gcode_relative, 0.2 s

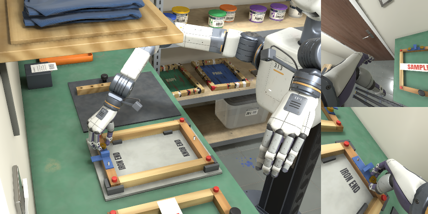R 666 -343 64, -1 0 -100, 100 8 -1, 22, tips 15 28 125, 24 65 126, 7 65 126, -10 40 65, -21 39 59. L 611 254 412, 0 0 -100, -97 -24 0, 96, tips 15 12 123, 21 -106 124, 4 -106 125, -13 -107 122, -28 -104 102. Base. Camera 1209 550 924, -56 -62 -56, -76 65 5

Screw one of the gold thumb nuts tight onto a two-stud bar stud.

T1 G91 G1 X0.1 Y0.4 Z-0.1 A-0.3 B-0.4 C13.2 S16.0
T1 M100 (thumb) 0.4 -1.1 0.1
T1 M100 (index) -0.9 -2.9 0.1
